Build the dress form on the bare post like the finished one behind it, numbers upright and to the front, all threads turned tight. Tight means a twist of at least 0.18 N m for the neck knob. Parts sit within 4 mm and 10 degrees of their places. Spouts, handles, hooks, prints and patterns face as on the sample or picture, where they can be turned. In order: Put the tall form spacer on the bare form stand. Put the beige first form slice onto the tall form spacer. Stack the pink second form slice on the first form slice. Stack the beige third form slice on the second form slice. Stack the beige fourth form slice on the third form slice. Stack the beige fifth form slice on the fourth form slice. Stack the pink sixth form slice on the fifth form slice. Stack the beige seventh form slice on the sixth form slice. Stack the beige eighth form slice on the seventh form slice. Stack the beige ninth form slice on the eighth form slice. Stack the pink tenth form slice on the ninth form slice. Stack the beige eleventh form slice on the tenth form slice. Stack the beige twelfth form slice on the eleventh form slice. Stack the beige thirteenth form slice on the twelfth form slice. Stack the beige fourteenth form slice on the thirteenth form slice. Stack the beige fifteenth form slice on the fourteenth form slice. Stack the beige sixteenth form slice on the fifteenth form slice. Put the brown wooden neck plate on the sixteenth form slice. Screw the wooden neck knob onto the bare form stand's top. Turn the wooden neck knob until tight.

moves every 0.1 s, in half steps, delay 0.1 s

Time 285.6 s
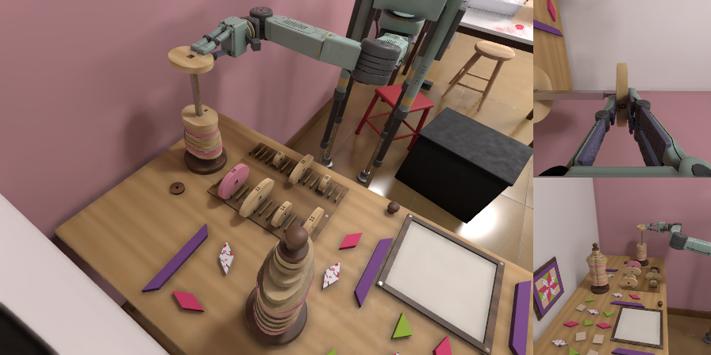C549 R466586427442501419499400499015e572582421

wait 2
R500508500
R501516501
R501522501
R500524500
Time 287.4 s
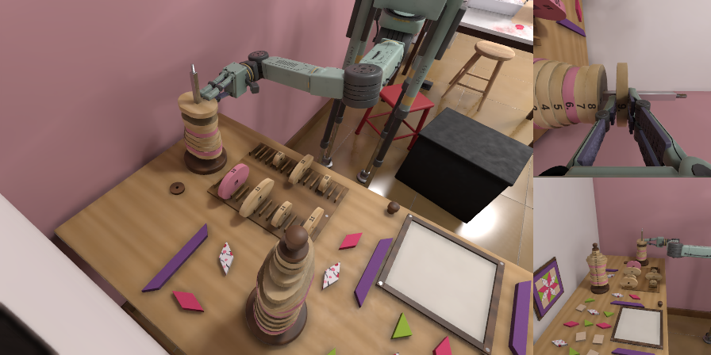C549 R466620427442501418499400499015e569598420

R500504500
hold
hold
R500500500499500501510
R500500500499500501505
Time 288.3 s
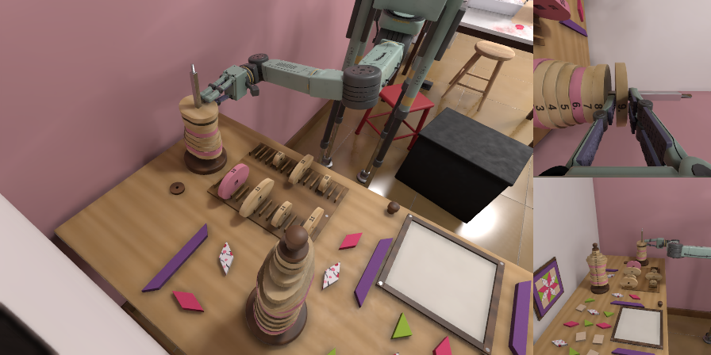C549 R466621427442501419500400499020e568599420

R505500507
R511500515
R517500523
R520498529
R523498534
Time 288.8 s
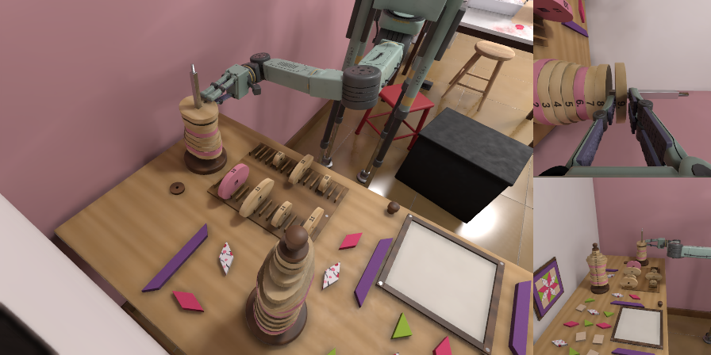C549 R468621430442501419499400499020e568600420

R527498536
R528500528501506493500
R529500516502512483508
R530500503504518474500e555464475
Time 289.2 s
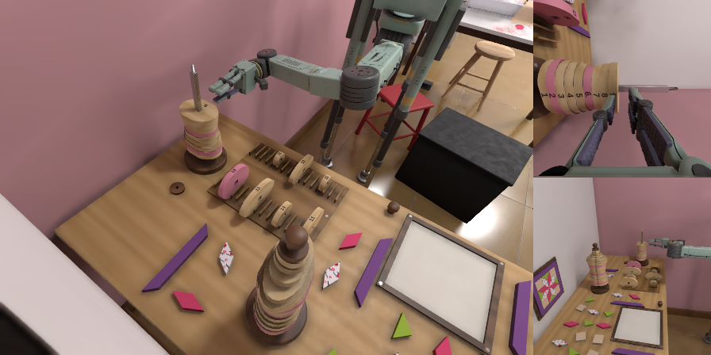C549 R473621437441502420498400499020e568600420

R529502492506522467500
R527502482508526461500
R529504475508530456500
R528506466508534453500
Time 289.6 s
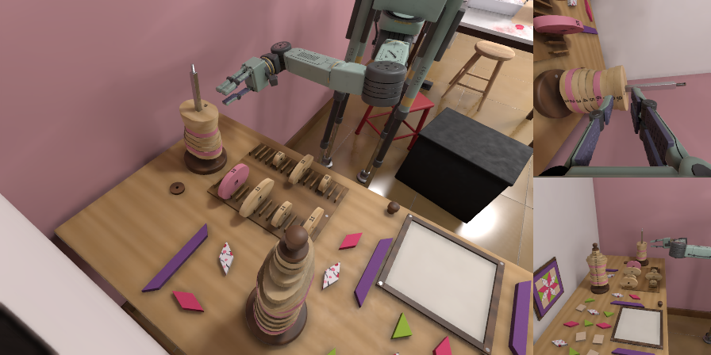C549 R479621436432519430476403497028e582592414

R525508458509536451500
R520510451510538450500e605438498
R519512447510538447500e582440507
R516514441509536449500e557474503
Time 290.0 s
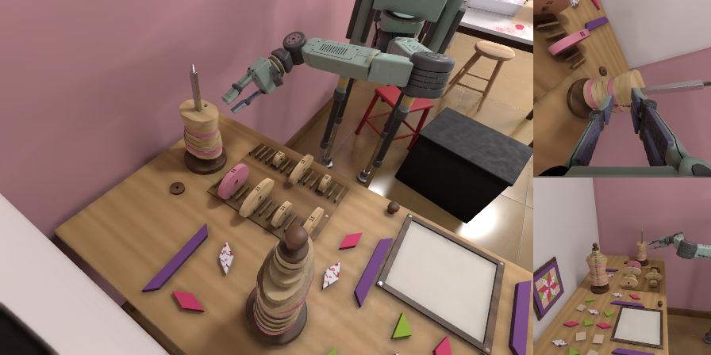C549 R484623428428547449444417502028e604582411

R513518436509536449500e531492501
R507520430510538450500e503492503
R504522428510538447500e476496503
R500526429510538447500e446512500
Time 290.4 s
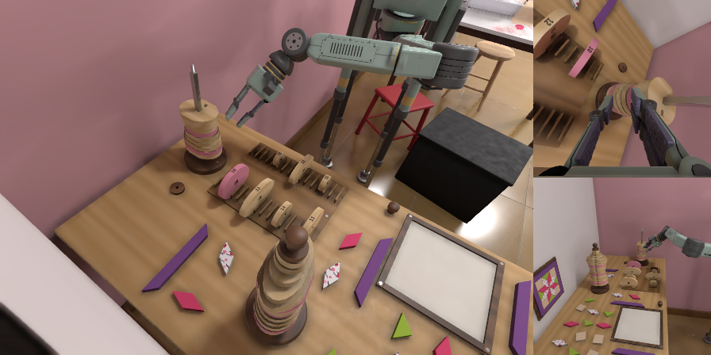C549 R487626415440574470420441515028e612577412

R500530429510538447500e426520501
R498532431509538449500e410520507
R500530432508538450500e395518515
R499532439506536452500
